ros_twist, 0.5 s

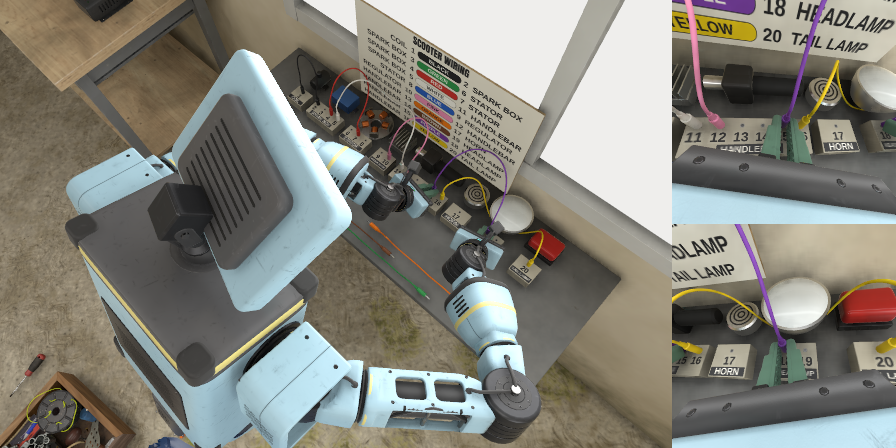R 604 -261 53, 76 14 -64, 19 -98 1, 10. L 603 -82 53, 76 -15 -63, -20 -98 -1, 10. Base. Camera 80 -401 1189, 23 35 -91, 70 -71 -10

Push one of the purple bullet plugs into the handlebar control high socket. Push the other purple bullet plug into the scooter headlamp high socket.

right_twist: {linear: {x: 0.000, y: 0.000, z: -0.013}, angular: {x: 0.00, y: 0.00, z: 0.00}}
right_gripper: {position: 0.000}
left_twist: {linear: {x: 0.001, y: -0.002, z: -0.012}, angular: {x: 0.00, y: 0.00, z: 0.00}}
left_gripper: {position: 0.000}
cmd_vel: {linear: {x: 0.000, y: 0.000}, angular: {z: 0.000}}
